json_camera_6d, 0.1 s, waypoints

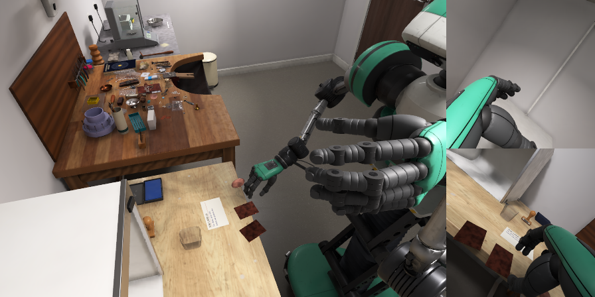R 121 163 1018, -33 82 46, -84 -4 -54, 43, tips 15 21 124, 23 79 126, 6 78 125, -10 40 66, -21 39 59. L 107 -8 296, -94 -8 32, 33 -37 87, 96, tips 15 12 123, 21 -106 124, 4 -106 125, -13 -107 122, -28 -104 102. Camera 854, -5 -75 -66
{"right": {"position": [0.121, 0.163, 1.018], "rotation": [0.431, 0.564, -0.704, -0.839, -0.037, -0.543], "gripper": 0.043, "thumb": [0.015, 0.021, 0.124], "index": [0.023, 0.079, 0.126], "middle": [0.006, 0.078, 0.125], "ring": [-0.010, 0.040, 0.066], "little": [-0.021, 0.039, 0.059]}, "left": {"position": [0.107, -0.008, 0.296], "rotation": [-0.046, -0.925, -0.376, 0.330, -0.370, 0.869], "gripper": 0.096, "thumb": [0.015, 0.012, 0.123], "index": [0.021, -0.106, 0.124], "middle": [0.004, -0.106, 0.125], "ring": [-0.013, -0.107, 0.122], "little": [-0.028, -0.104, 0.102]}}

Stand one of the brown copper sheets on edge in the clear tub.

{"right": {"position": [0.125, 0.180, 0.993], "rotation": [0.502, 0.529, -0.685, -0.786, -0.052, -0.616], "gripper": 0.032, "thumb": [0.015, 0.025, 0.124], "index": [0.023, 0.071, 0.126], "middle": [0.006, 0.070, 0.125], "ring": [-0.010, 0.040, 0.066], "little": [-0.021, 0.039, 0.058]}, "left": {"position": [0.107, -0.008, 0.297], "rotation": [-0.049, -0.925, -0.377, 0.329, -0.372, 0.868], "gripper": 0.096, "thumb": [0.015, 0.012, 0.123], "index": [0.021, -0.106, 0.124], "middle": [0.004, -0.106, 0.125], "ring": [-0.013, -0.107, 0.122], "little": [-0.028, -0.104, 0.102]}}
